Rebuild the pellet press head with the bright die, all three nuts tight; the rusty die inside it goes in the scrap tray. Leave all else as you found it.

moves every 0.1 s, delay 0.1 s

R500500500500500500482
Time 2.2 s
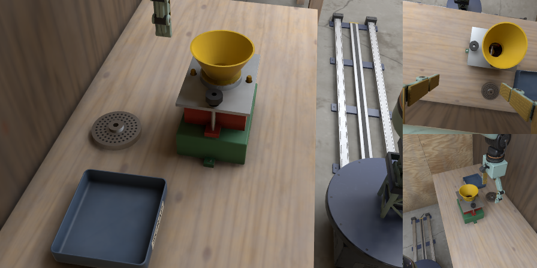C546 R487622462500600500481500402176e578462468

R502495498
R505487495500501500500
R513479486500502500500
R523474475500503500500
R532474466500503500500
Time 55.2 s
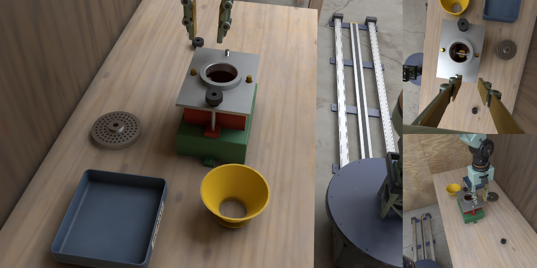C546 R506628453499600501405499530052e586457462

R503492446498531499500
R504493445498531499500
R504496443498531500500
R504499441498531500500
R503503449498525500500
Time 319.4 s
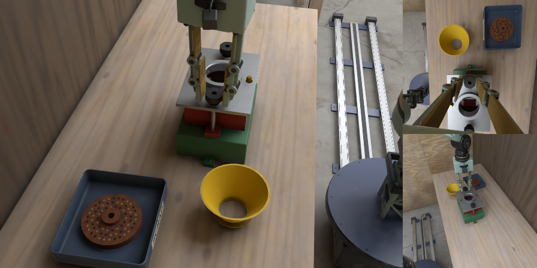C546 R508637414500600500402500517044e582463440

R500501500500461500500
R500501500500461500500
R500500500500461500500
R501499500500461500500
R500500501500461500500
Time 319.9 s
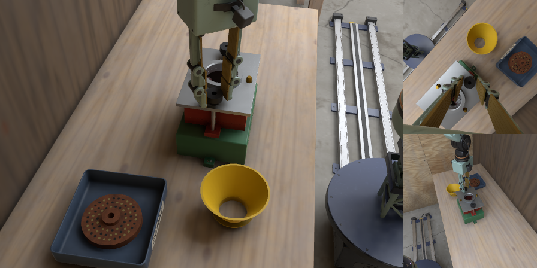C546 R508637414500600500416500445044e582463440

R500500500500461500500
R500500500500461500500
R500500500500460500500
R500500500500461500500
R500500500500461500500
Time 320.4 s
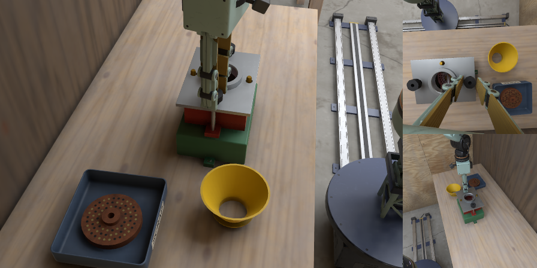C546 R508637414500600500477500403044e582463440

R500500500500461500500
R500501500500461500500
R500500500500461500500
R500500500500461500500
R500500500500461500500
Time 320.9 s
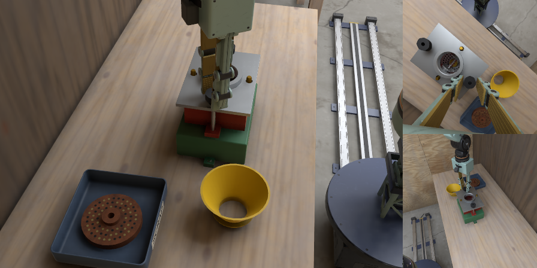C546 R509637414500600500549500413044e582463440

R500500500500461500500
R500500500500461500500
R500500500500461500500
R500500500500461500500
R500500500500461500500
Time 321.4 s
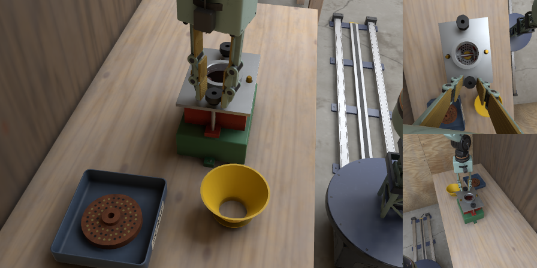C546 R508637414500600500595500470044e582463440

R500500500500461500500
R500500500500461500500
R500500500500461500500
R500500500500461500500
R500500500500461500500
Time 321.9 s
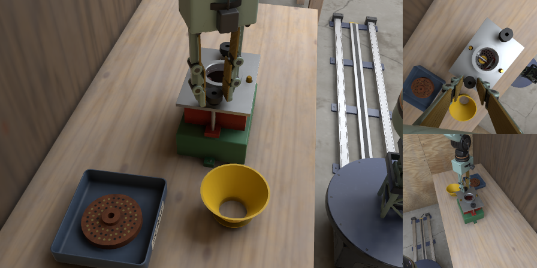C546 R508637414500600500590500544044e582464440

R500500500500461500500
R500501500500461500500
R500500500500461500500
R500499500500460500500
R500500500500460500500
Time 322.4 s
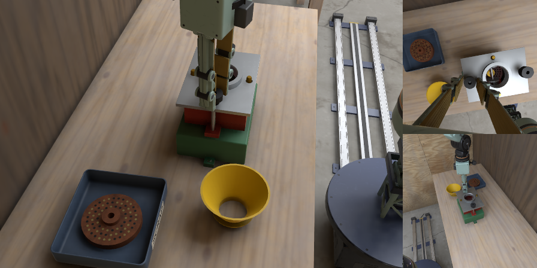C546 R508637414500600500536500593044e582464440

R500501500500461500500
R500500500500470500460
R500500500500486500460
R500500500500497500460
R500500500500500500460
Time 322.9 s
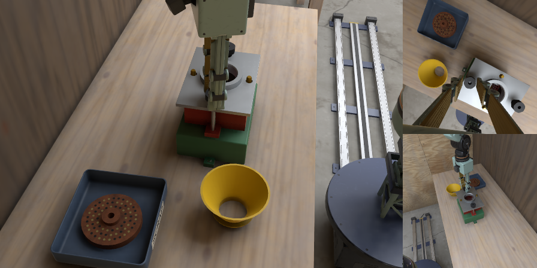C546 R508637414500600500486500599038e582464439

R500500500500501500466
hold
R500500500500509500500
R500500500500525500500
R500500500500536500500
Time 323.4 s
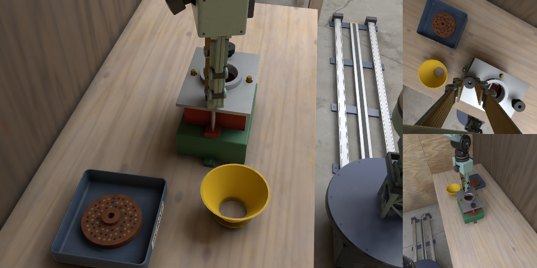C546 R508637414500600500497500600033e582464439

R500500500500539500500
R500500500500539500500
R500500500500539500500
R500500500500539500500
R500500500500539500500
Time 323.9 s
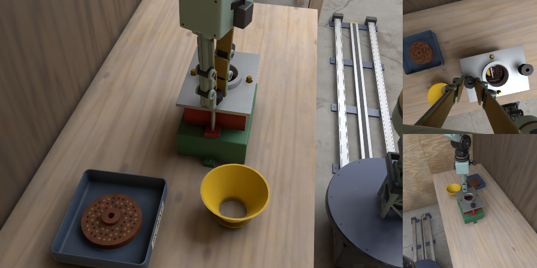C546 R508637414500600500566500576033e581464440

R500500500500539500500
R500500500500540500500
R500500500500540500500
R500500500500539500500
R500499500500539500500
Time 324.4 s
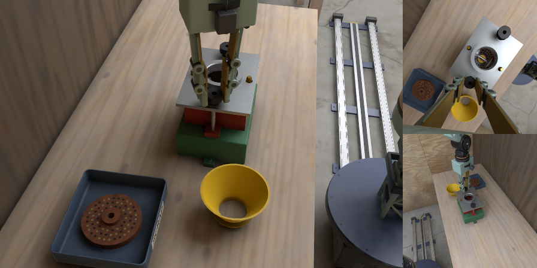C546 R508637414500600500599500510033e581464440

R500499500500539500500
R500499500500539500500
R500499500500539500500
R500499500500539500500
R500499500500539500500
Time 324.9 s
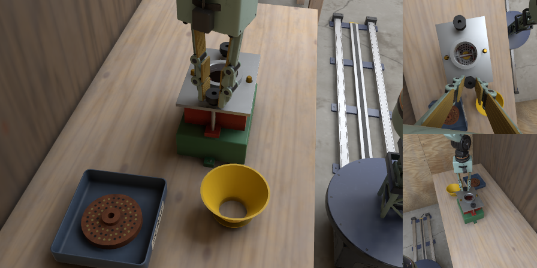C546 R508637414500600500579500439033e582464440

R500499500500539500500
R500499500500539500500
R500499500500540500500
R500499500500540500500
R500499500500539500500
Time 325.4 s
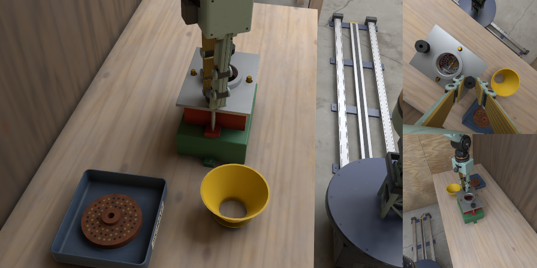C546 R509637414500600500516500401033e582464440

R500499500500539500500
R500499500500539500500
R500499500500539500500
R500499500500539500500
R500499500500540500500
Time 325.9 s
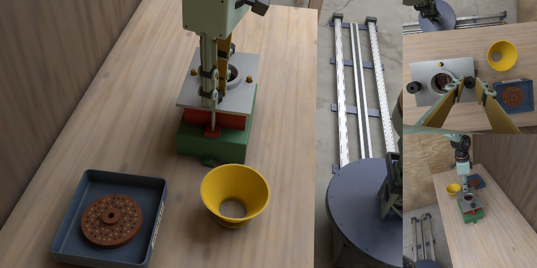C546 R509637414500600500445500417033e582464440

R500499500500540499500
R500499500500539499500
R500499500500539500500
R500499500500539500500
R500499500500539500500
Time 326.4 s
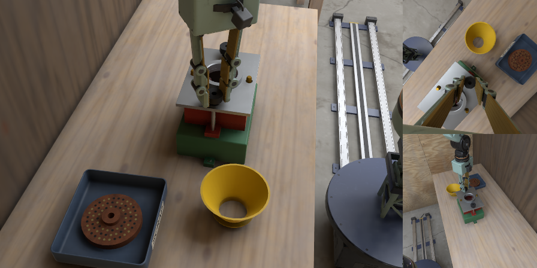C546 R509638414500600500403500478033e582464440

R500499500500539500500
R500499500500540500500
R500499500500540500500
R500499500500539500500
R500499500500539500500
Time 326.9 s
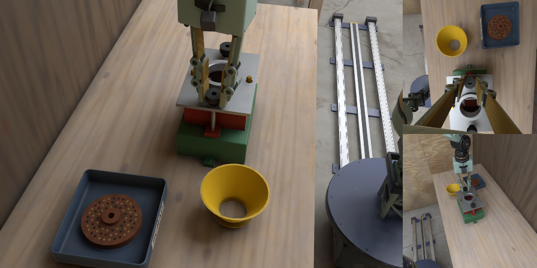C546 R508638414500600500414500550033e582464439

R500499500500539500500
R500499500499530500500
R500498500499514500500
hold
hold
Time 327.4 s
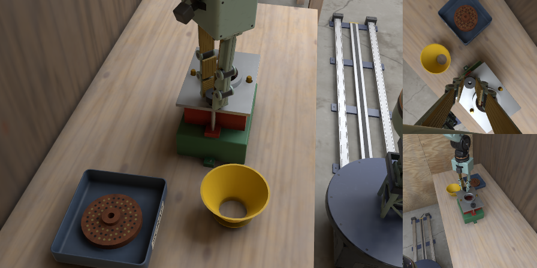C546 R508638414500600500448500586033e582464439

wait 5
R500497500500500500511
hold
hold
hold
hold
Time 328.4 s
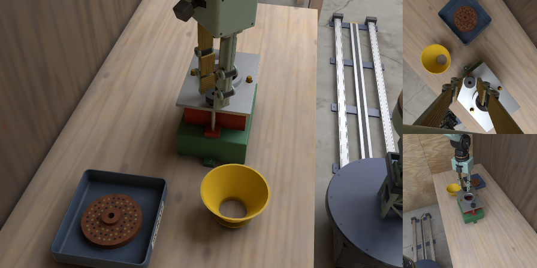C546 R508637414500600500448500586045e582463440

hold
R500501500500491500500
R500501500500475500500
R500500500500464500500
R500500500500461500500
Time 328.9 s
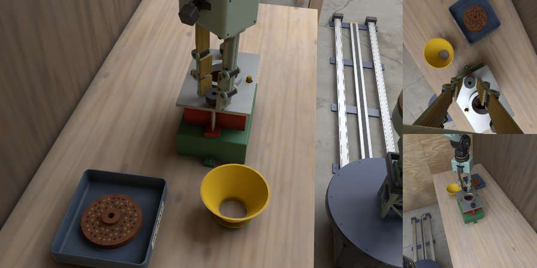C546 R508637413500600500424500565045e582463440

R500500500500461499500
R500500500500461499500
R500500500500461500500
R500500500500461500500
R500500500500460500500
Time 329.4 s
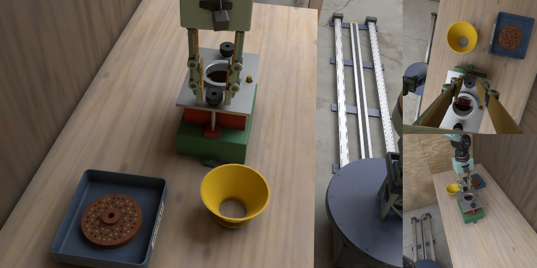C546 R508637414500600500400500495045e582464440

R500500500500461500500
R501500500500461500500
R500500500500461500500
R500500500500461500500
R500500500500461500500
